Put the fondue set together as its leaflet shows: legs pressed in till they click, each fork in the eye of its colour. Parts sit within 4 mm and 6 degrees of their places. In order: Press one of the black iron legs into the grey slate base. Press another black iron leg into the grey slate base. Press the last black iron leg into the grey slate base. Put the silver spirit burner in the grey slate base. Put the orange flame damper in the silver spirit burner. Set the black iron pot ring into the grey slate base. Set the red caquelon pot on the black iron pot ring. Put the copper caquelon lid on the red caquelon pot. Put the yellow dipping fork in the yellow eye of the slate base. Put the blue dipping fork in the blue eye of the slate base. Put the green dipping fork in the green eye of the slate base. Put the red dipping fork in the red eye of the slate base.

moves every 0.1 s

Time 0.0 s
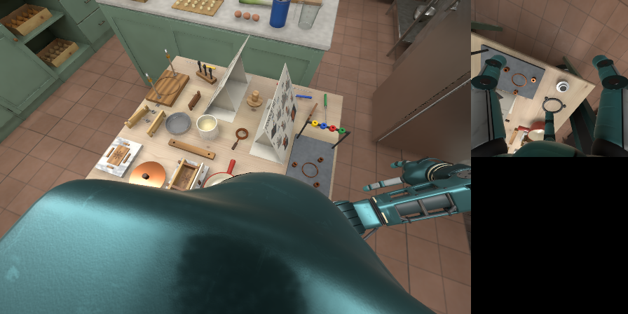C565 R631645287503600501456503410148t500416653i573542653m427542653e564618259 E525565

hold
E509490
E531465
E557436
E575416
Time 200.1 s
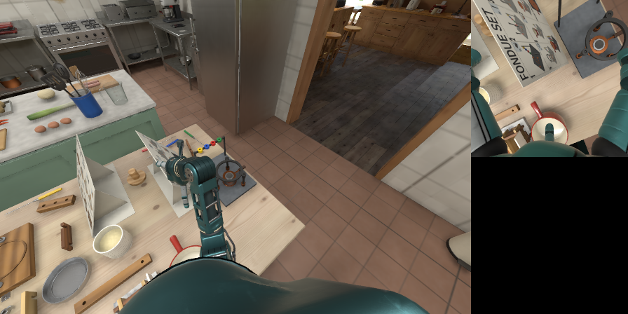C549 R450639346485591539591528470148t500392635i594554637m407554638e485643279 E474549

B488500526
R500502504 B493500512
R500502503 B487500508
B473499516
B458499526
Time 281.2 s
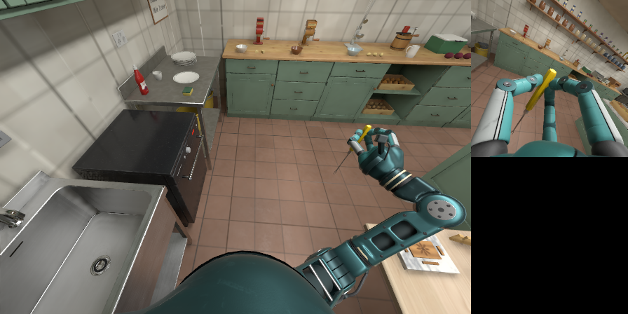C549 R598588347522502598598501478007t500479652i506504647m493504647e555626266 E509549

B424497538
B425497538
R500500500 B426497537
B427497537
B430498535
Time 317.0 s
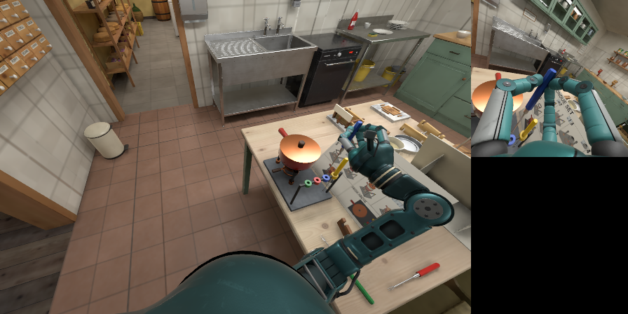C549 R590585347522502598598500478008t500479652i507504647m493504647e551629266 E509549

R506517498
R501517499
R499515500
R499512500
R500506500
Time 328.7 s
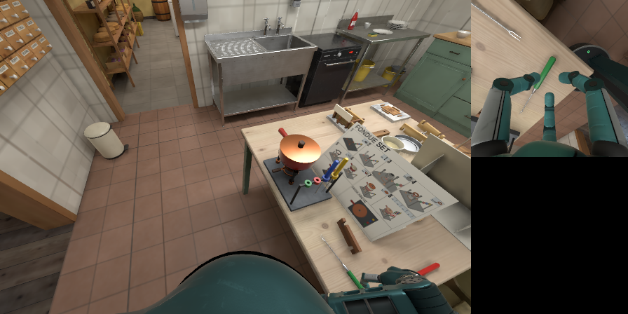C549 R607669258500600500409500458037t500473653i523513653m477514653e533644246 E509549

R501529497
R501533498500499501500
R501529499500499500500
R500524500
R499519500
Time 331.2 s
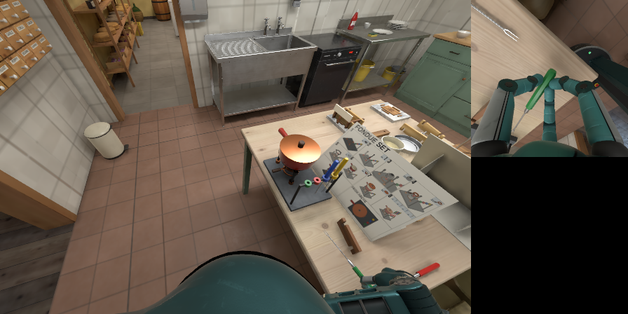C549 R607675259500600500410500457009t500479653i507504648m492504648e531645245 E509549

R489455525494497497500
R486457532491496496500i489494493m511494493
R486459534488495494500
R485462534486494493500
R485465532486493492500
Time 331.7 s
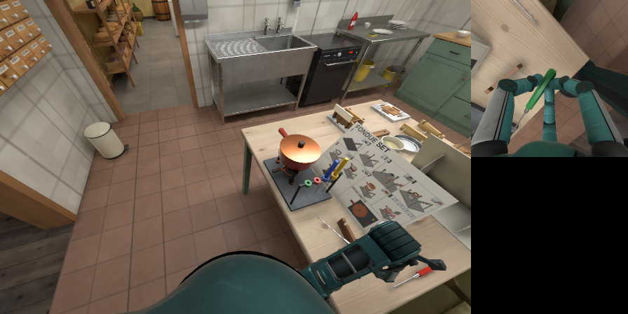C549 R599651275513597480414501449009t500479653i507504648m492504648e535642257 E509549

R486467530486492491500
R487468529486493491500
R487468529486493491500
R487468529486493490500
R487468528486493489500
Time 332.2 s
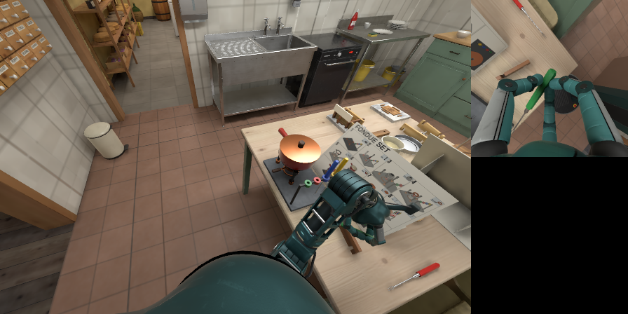C549 R593633290533585459422501438009t500479653i507504648m492504648e533638273 E509549

R486468528486493489500
R486469528487492489500
R487469528487492488500
R487469528488493488500
R487469528488493488500
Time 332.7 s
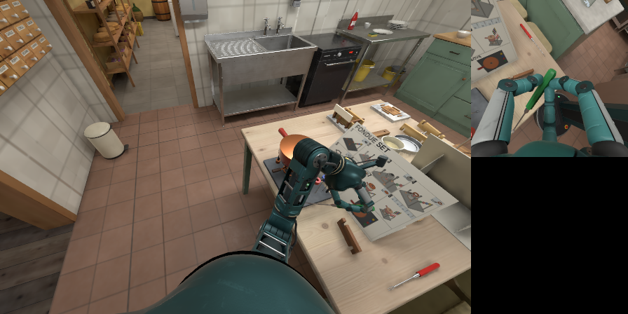C549 R587616304556564447431500428009t500479653i507504648m492504648e525633287 E509549

R487469528488493487500
R487470527489493487500
R487469527489493486500
R487469527489492486500
R487469527490492486500
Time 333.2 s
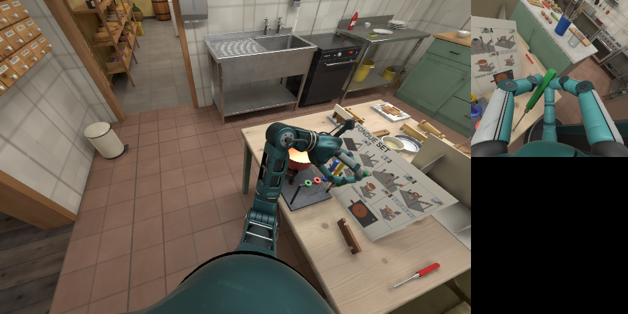C549 R581599319576537446442500419009t500479653i507504648m492504648e516630296 E509549

R487469527491493486500
R486467529491493485500
R486464532491493486500
R485462533493494488500
R485464533495495490500
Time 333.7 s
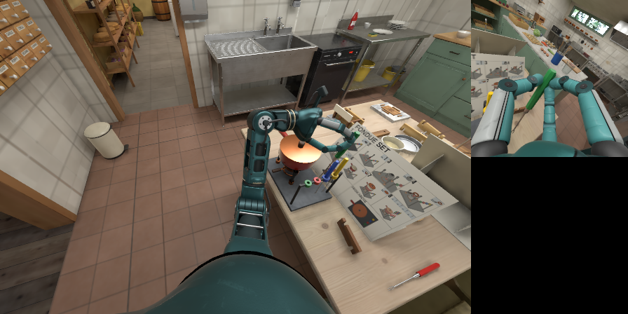C549 R574579336587509452452501412009t500479653i507504648m492504648e509624303 E509549

R486477531496496493500
R488493528498497496500
R492507518499499498500
R497516507
R500515500
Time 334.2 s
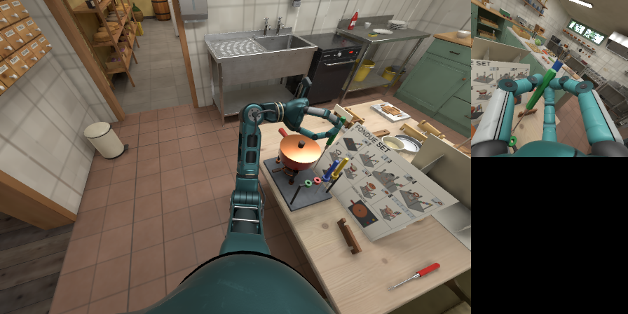C549 R570579345589503454454500411009t500479653i507504648m492504648e506621307 E509549

R501509499
R500504499
R500502500
hold
hold
hold
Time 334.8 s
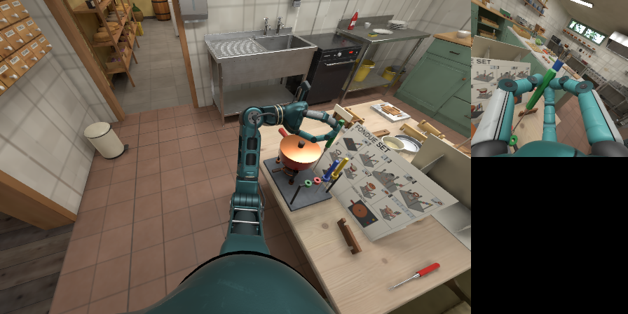C549 R570581345589503454454500411009t500479653i507504648m492504648e506622306 E509549

R498506496
R496512492
R496515490
R496514491
R497516494
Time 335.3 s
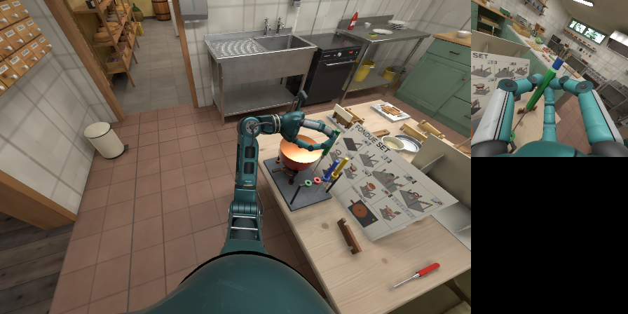C549 R568587342589503454454500411009t500479653i507504648m492504648e505627302 E509549

R499517498
R500516500
R500512500
R500507500
hold
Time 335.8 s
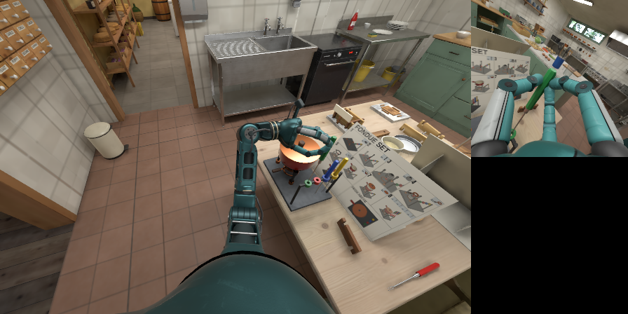C549 R568592341589502454454501411008t500479653i507504648m493504648e504630299 E509549

hold
hold
R501497502
R501489502
R503482504
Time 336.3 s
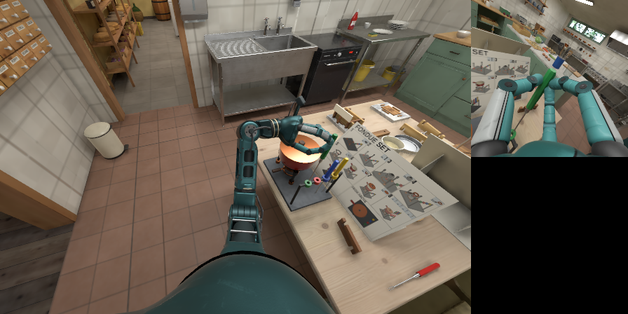C549 R568590341589503454454500411008t500479653i507504648m493504648e504629300 E509549

R504479507t500520491
R504480508i490494494
R504483507m510494494
R503489505i491495494
R502493503
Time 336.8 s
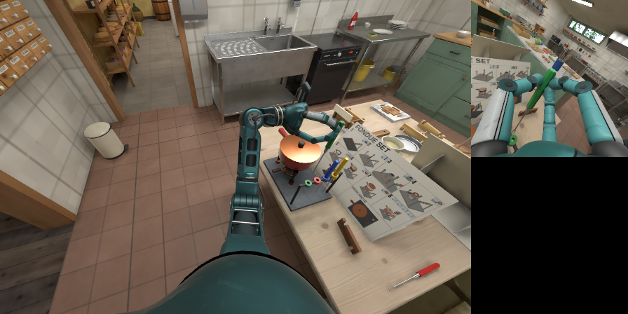C549 R570581345589503454454500411008t500479653i507504648m493504648e506622306 E509549

R501497501500499499500t500519491i492495494m509495494
R500499500t500518492
Ri492496495m508495495
hold
hold
R498506497
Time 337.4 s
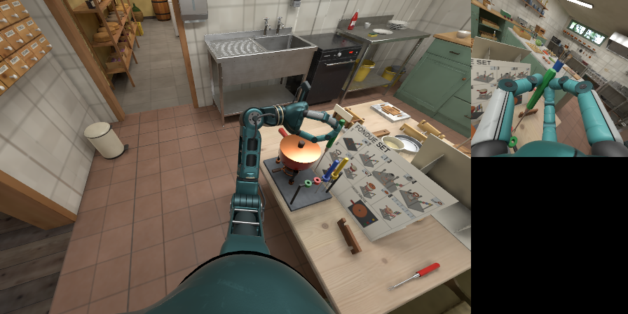C549 R570581345589503455455501411008t500479653i507504648m493504648e506622306 E509549

R496512494
R495515492
R495515492
R497517495
R499518498
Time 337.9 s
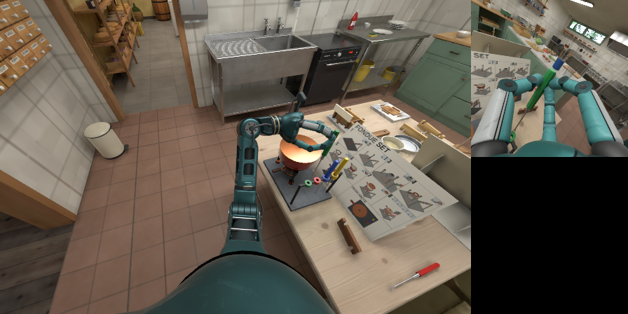C549 R568588342589503455455501411008t500479653i507504648m493504648e504628301 E509549

R500515499
R500511500
R500507500
hold
hold
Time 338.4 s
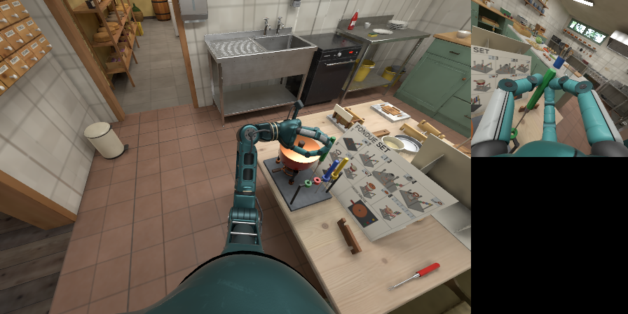C549 R568594342589502455455501411008t500479653i507504648m493504648e504630298 E509549

hold
R500508500
R500519500
R500534500
R500546500
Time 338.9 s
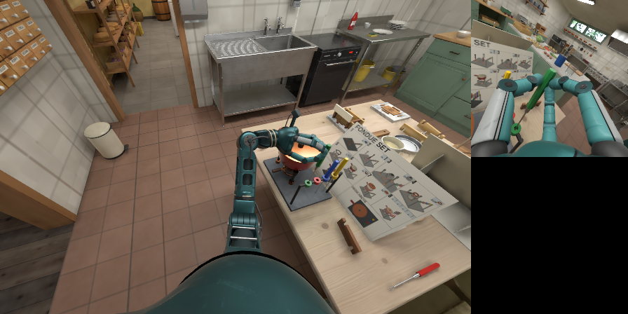C549 R568601342589503455455501411008t500479653i507504648m493504648e504633295 E509549

R500551499
R500549499
R500538500
R500525500
R500518500
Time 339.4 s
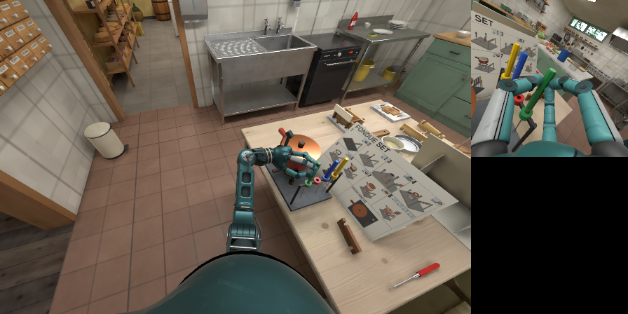C549 R568624341589502454454501411008t500479653i507504648m493504648e503637288 E509549

R500516500500500501500
R500510500
hold
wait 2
Rt500516493i495497496m505497496
R500500500t500508496i503502500m497502500
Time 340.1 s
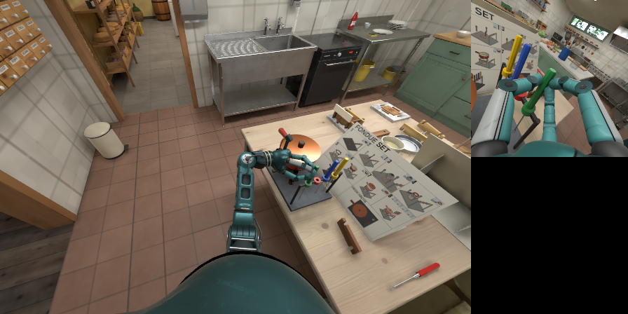C549 R568627341589503454454500411009t500479653i507504648m493504648e503638287 E509549

Rt500499498i512507503m488507503
Rt500495499i515509505m485509505
Ri515508504m486508504
Ri507504502m493504502
Rm498501500
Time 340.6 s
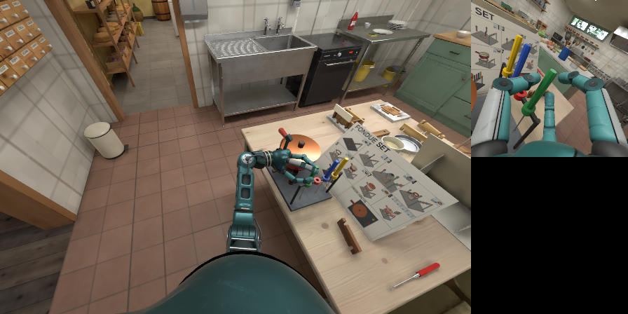C549 R568627341589503454454500411037t500474652i523513652m477513653e503638287 E509549

hold
Ri499500500
hold
hold
hold
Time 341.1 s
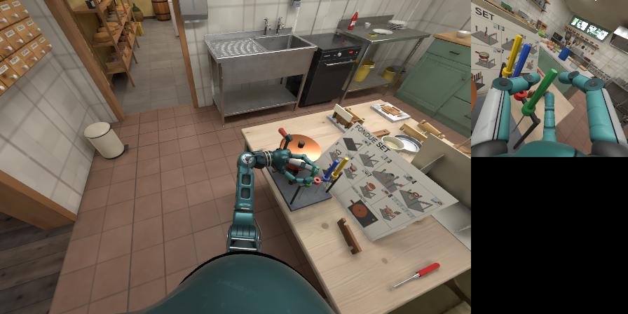C549 R568627341589503454454500411036t500474652i523513652m477513652e503638287 E509549

R488499506
R476499512
R469500516501498501500
R469501516502496504500
R474503514503493508500
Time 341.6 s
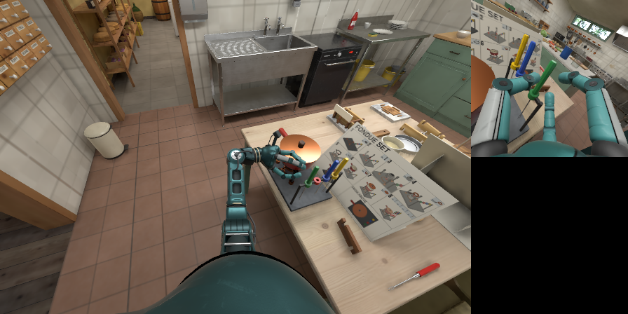C549 R558627347590504456456501410036t500474652i523513652m477513652e498635291 E509549

R481505511504489511500
R487506508505487514500
R490506507505486514500
R493507507504487514500
R494508507503487514500
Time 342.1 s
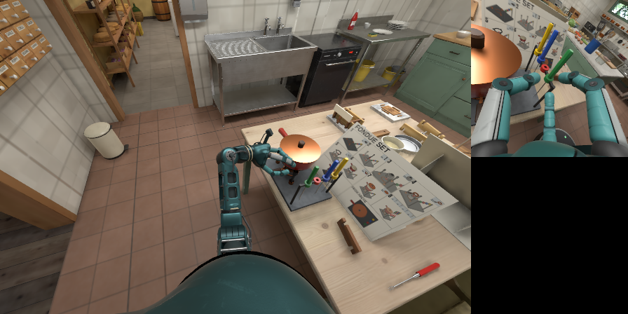C549 R549632353593530479478500402036t500473652i523513652m477513652e496638287 E509549

R496508507502486515500
R496509507501486515500
R496509507501487515500
R496510506500487514500
R497510506499487514500
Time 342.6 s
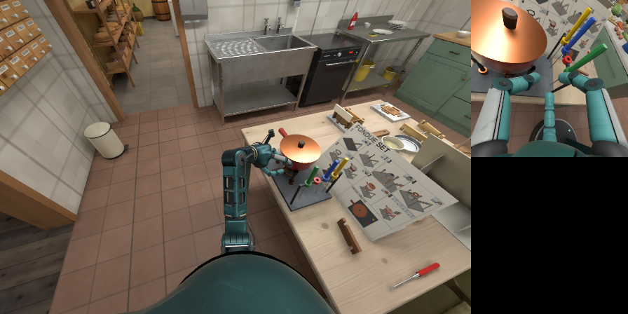C549 R547637358584554502503500400036t500473652i523513652m477513652e499641283 E509549

R497509507498487515500
R497509507498487515500
R497509507498486515500
R497510507497486515500
R497510508496487514500
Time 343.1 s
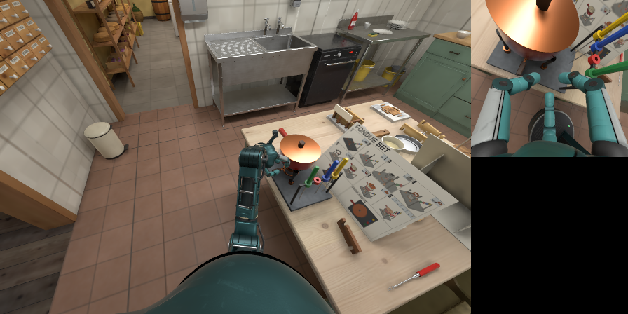C549 R544643362564574518527500404036t500473652i523513652m477513652e505640283 E509549

R497510508495487514500
R496510508494486514500
R496511509493486514500
R495514511493487513500
R494517513495490510500
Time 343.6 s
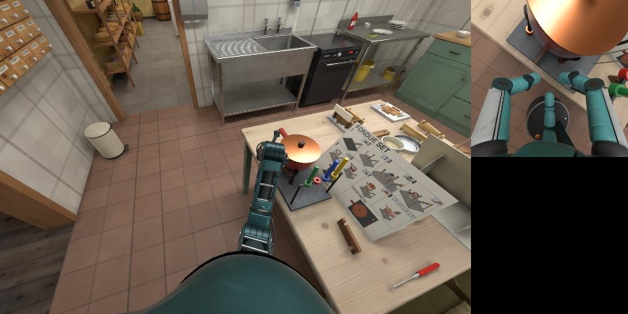C549 R541649367539589522550499413036t500473652i523513652m477513652e513637288 E509549

R493517513496493507500
R495511509498496504500
R498504503499498502500
hold
hold
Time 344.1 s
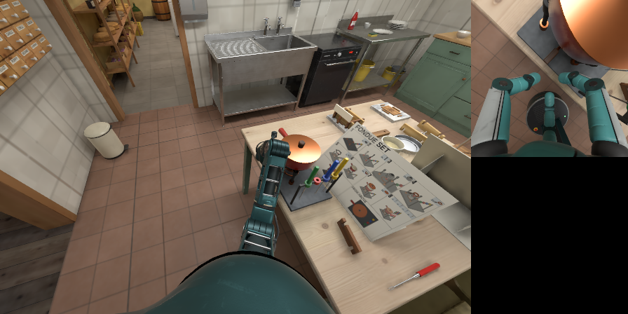C549 R539654370531593521556500417036t500473652i523513652m477513652e515635290 E509549

B500500501
B497500506
B492500517
B487500531
R498498498 B482499543
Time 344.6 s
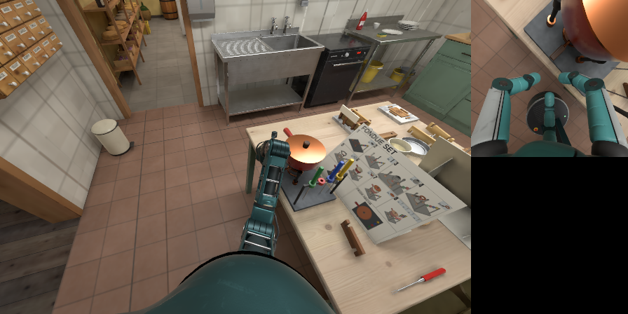C549 R539654370531593520556500417036t500473652i523513652m477513652e514635289 E509549

B477499554
R498499500 B473498562
B470498569
B467498574
B466498578
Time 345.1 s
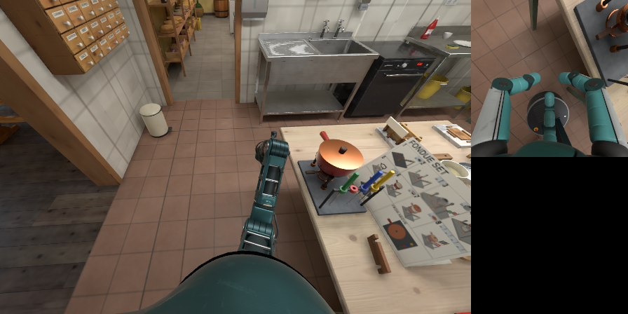C549 R539654370531593521556500417036t500473652i523513652m477513652e514635290 E509549

B466497580
R499500499 B466497578
B467498573
R501500500 B470498567
B473498562
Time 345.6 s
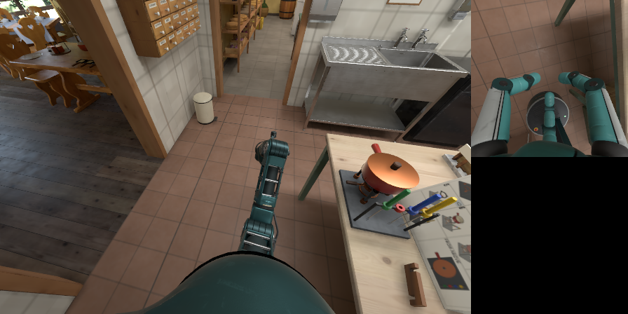C549 R539654370531593521556500417036t500473652i523513652m477513652e515635290 E509549

B477499553
B482499541
R501501501 B487499530
R502501501 B492499518
R503501500 B496499505
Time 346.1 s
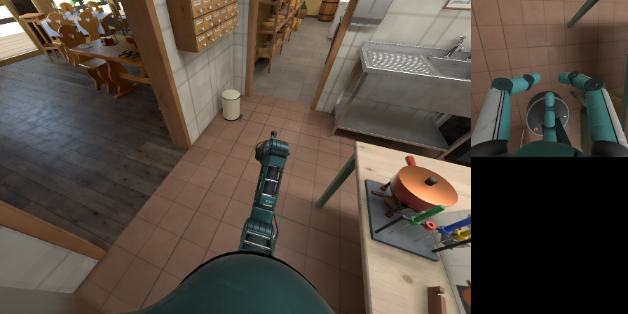C549 R539654371531593521556500417036t500473652i523513652m477513652e515635290 E509549

B492500494
B482500486
B470500478
B460501471
B450501462
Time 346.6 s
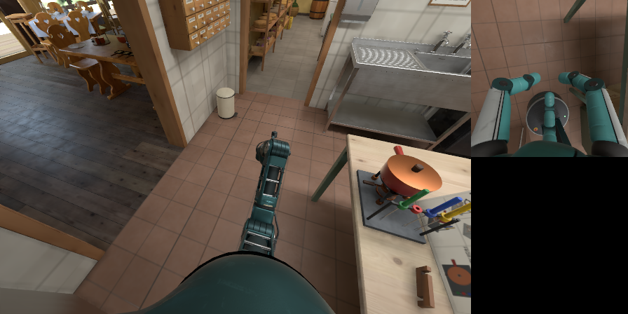C549 R539654370531593520556500417036t500473652i523513652m477513652e514635289 E509549

R501498498 B442502458
B437502454
B433503451
B431503450
B431503450
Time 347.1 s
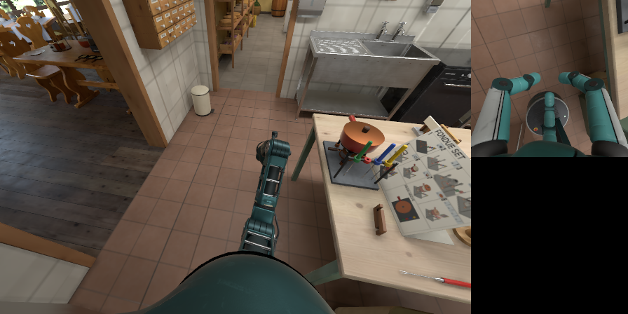C549 R539654370531593521556500417036t500473652i523513652m477513652e514635290 E509549

B433503453
B438503455
B443503459
B451502466
B459502473
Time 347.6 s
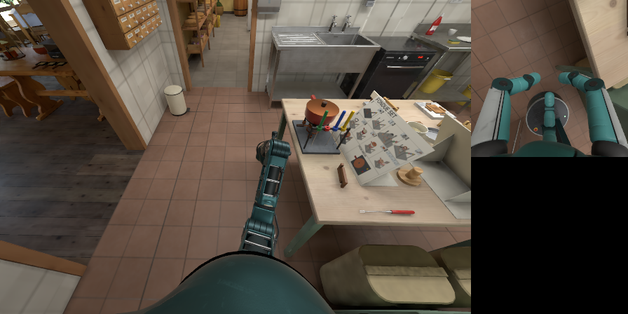C549 R539654370531593521556500417036t500473652i523513652m477513652e515635291 E509549

B470501480
R499502502 B481501488
R499502503 B492501495
B502501494
B509501487
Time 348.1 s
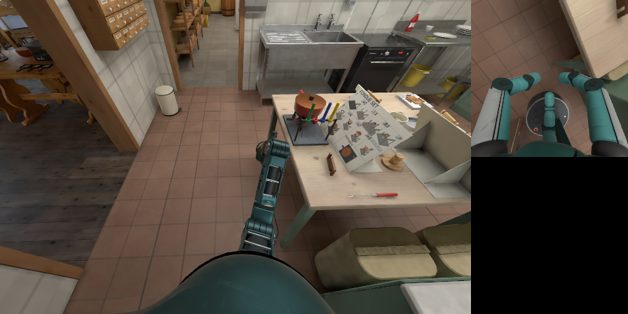C549 R539654371531593521556500417036t500473652i523513652m477513652e515635291 E509549

B515500475
B520500463
R502500500 B526500453
B531499444
B536498435
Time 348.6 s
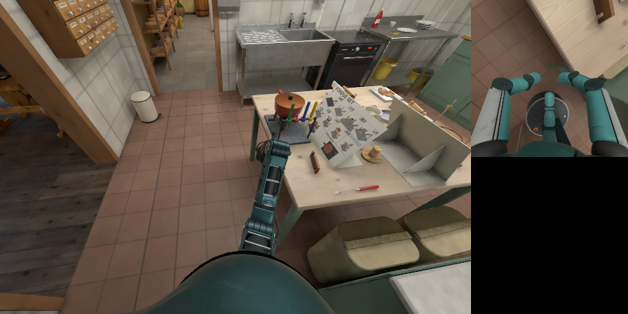C549 R540654370531593521556500417036t500473652i523513652m477513652e515635291 E509549

B540498428
R502501500 B543497424
R502500500500501500500 B545497419
B546497417
R500500500 B548496415
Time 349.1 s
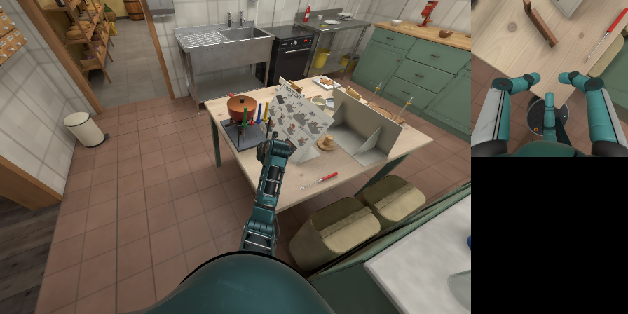C549 R540654370531593520555500417036t500473652i523513652m477513652e515635290 E509549

B548496414
B547496416
B545496421
B543496425
B540497431
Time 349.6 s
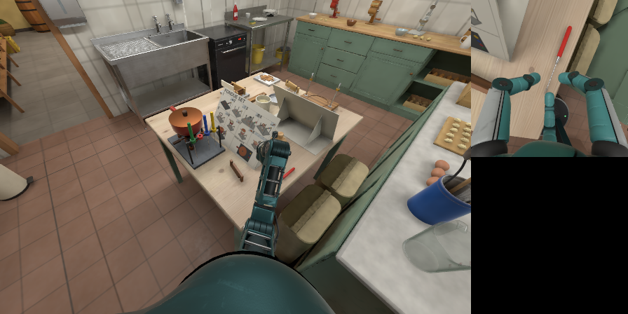C549 R540654370531593520555500417036t500473652i523513652m477513652e515635290 E509549

B535497440
B531498447
R499499499 B526498457
B521498466
B514499476
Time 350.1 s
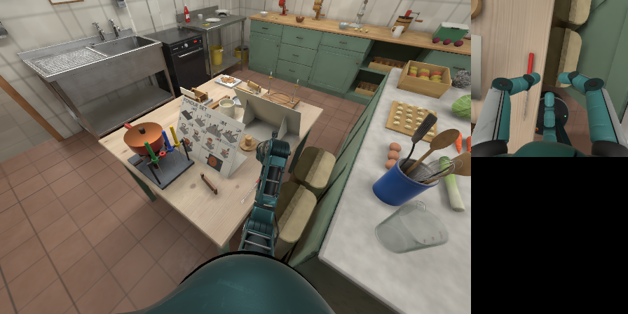C549 R540654370531593520555500417036t500473652i523513652m477513652e514635290 E509549

R499499499 B508499487
R498499499501499500500
hold
hold
hold
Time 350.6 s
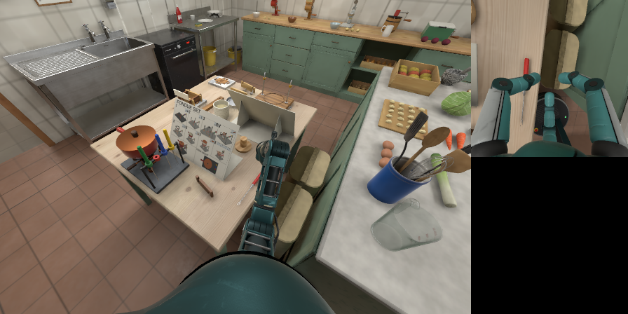C549 R539654370531593521556501417036t500473652i523513652m477513652e515635290 E509549

hold
R495503505498497503500 B500500500
R490506509496493506500
R489506511493490508500
R491506510492489509500
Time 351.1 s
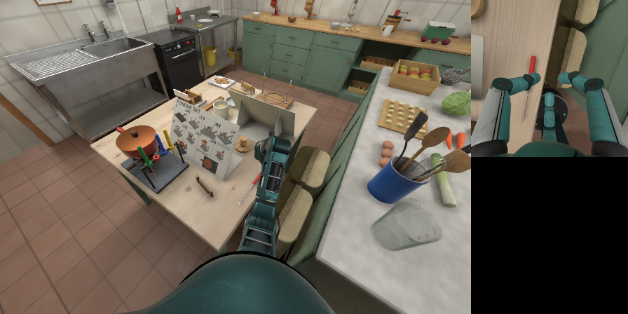C549 R536656373523596518563500422036t500473652i523513652m477513652e516632294 E509549

R491505509491489509500
R491506509491488509500
R492507509491488509500
R493509507491489509500
R495514505493491507500
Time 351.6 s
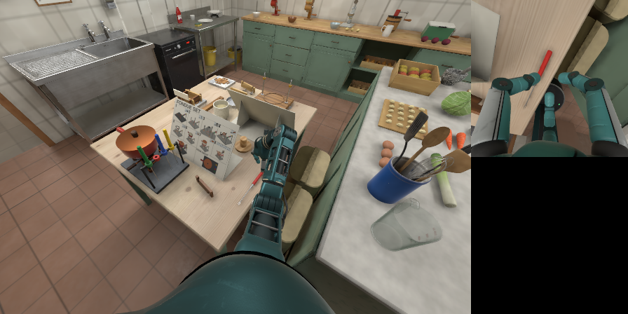C549 R531660377504600504578500437036t500473652i523513652m477513652e521620304 E509549

R497519503495494504500
R498520501498497502500
R499516501
R500511500500500500500
R500506500
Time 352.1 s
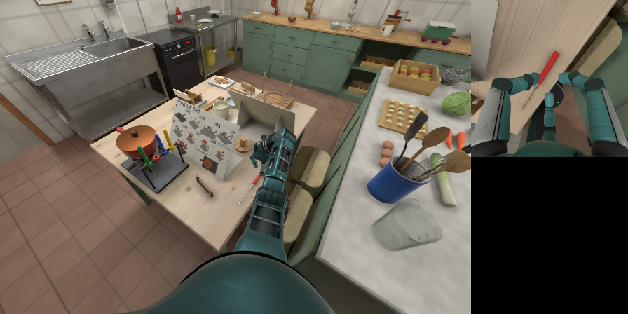C549 R530668378500600500581500442036t500473652i523513652m477513652e522617306 E509549

R500503500
hold
hold
hold
R500515500
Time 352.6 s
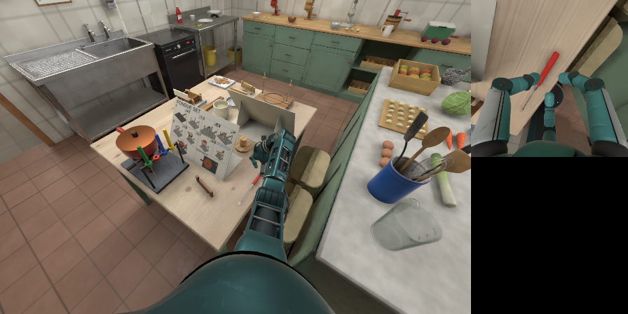C549 R530670378500600500581500442036t500473652i523513652m477513652e522618306 E509549

R501529500
R501533499
R501528500
R500524500
R500518500
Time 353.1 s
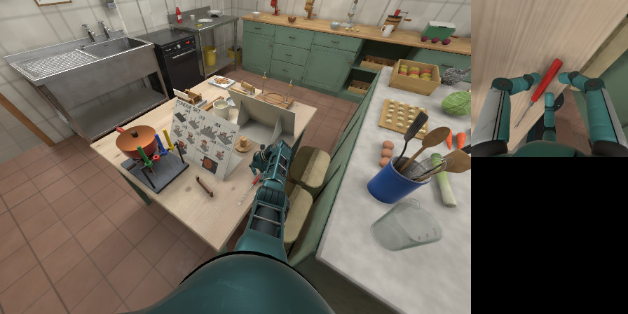C549 R530684378500600500581500442036t500473652i523513652m477513652e523617306 E509549

R500511500
hold
hold
Rt500502500i498499500m502499500
Rt500508500i493496500m507496500
Rt500506500i496497500m505497500
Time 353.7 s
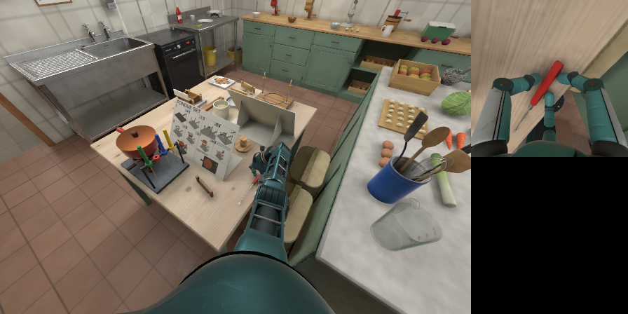C549 R530686378500600500581500442031t500476652i520512652m479512652e523616307 E509549

Rt500510496i488493494m512493494
Rt500518491i476486486m523487486
Rt500524487i471483480m528484481
Rt500525486i479487485m521488486
Rt500525487i481489486m519489487
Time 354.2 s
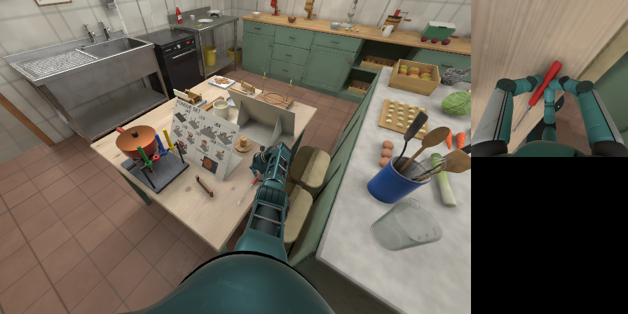C549 R530686378500600500581500442008t500479652i507504647m493504647e523616307 E509549

hold
hold
R499491500
R499481500500499500500
R497468499
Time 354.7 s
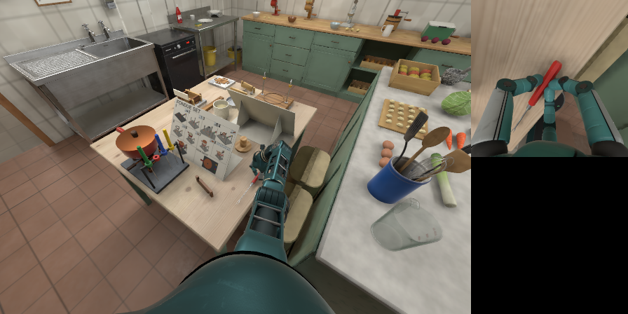C549 R530683378500600500581500442007t500479652i506504647m493504647e522618306 E509549

R492460496501499499500
R481457492503497498500
R470460486504495497500
R462463483507492496500
R460466482509490495500
